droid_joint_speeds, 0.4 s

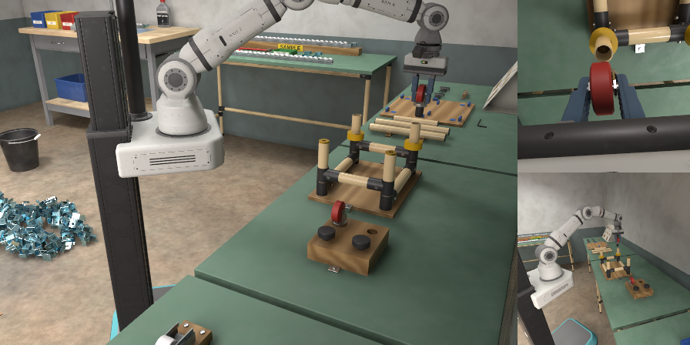R joints 12 51 57 0 73 -61, 741 -143 242, -1 1 -100, -76 65 1, 29. Torso joints 546. Base. Camera 26 -1390 614, 17 90 -40, 98 -19 -2

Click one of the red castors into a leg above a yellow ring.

[0.05, -0.05, 0.16, 0.00, -0.11, -0.05, 0.83, 0.000, 0.000, 0.000, 0.000]
